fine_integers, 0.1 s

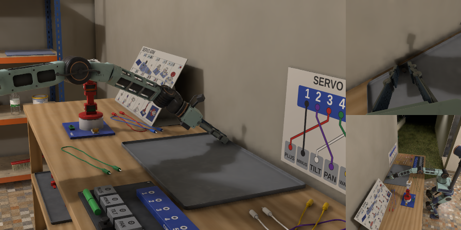R 931 10 27, 77 -26 -58, -31 -95 1, 30. Base. Camera 91 -1402 540, 39 88 -25, 91 -40 1
93061,1034,2702,26343,-4097,13555,2982,0,0,0

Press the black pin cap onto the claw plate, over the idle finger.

93055,1030,2519,26345,-4102,13562,2983,0,-6,0
